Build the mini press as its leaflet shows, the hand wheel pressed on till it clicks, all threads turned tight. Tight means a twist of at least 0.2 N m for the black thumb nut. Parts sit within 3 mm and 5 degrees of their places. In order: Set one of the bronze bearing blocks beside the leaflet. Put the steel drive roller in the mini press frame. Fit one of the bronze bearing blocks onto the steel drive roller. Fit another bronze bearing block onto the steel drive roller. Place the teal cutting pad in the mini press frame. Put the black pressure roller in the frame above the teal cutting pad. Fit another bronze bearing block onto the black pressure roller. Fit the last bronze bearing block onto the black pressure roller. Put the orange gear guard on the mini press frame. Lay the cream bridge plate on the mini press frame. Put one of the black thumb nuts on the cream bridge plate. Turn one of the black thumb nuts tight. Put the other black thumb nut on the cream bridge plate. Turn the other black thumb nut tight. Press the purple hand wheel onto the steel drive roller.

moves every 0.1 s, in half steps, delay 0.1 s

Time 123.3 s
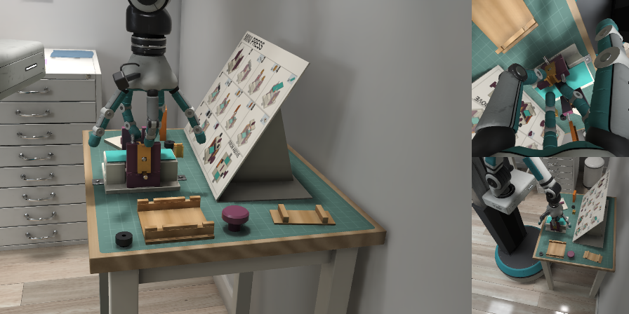C520 R465568472502600499460502592035t500474646i600467639m515522646r486520646l401468639e397428469

R503454538501456474500i511497491l490496492
R504472548499452468500i507498494l492497494
R508484558499448466500r499501500l494498495
R512490570497444470500
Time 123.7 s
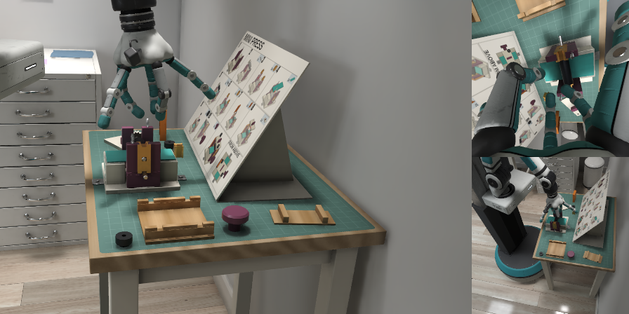C520 R467561482524597503432514572037t500473646i611464630m516521646r485521646l388464630e383426469

R517498585493436482500
R521508597488428494500l497499497
R523518597486428506500
R521528587486434513500l496499496
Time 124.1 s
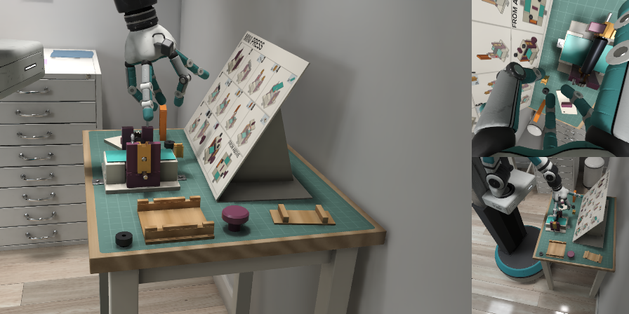C520 R471563502527596508407523528037t500473646i612464630m516521646r484522646l389464631e390427474

R517536573485442523500
R516544559483450527500l498499498
R512554544485456525500
R507560534489462522500
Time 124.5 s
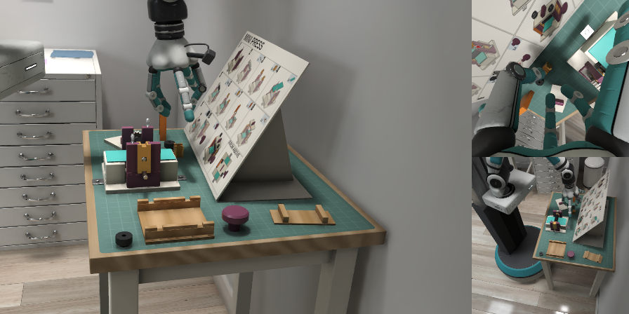C520 R473573516507600502401507488037t500473646i612464630m516521646r484522646l388464630e408434485

R503556518496474514500l499500499
R500546506498486504500
R498524498500494500500
R498506498
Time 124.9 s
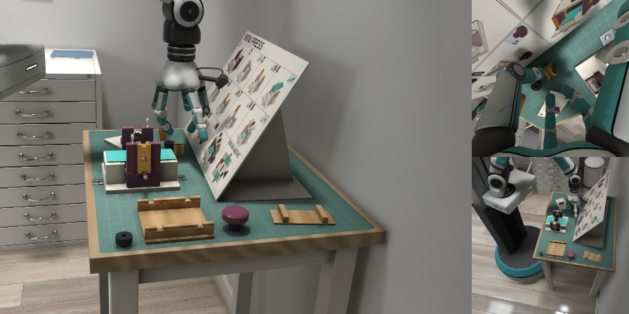C520 R474583519500600499403500474037t500473646i612464630m516521646r484522646l387464629e417440490

hold
hold
R500512500
R500526500502498500500
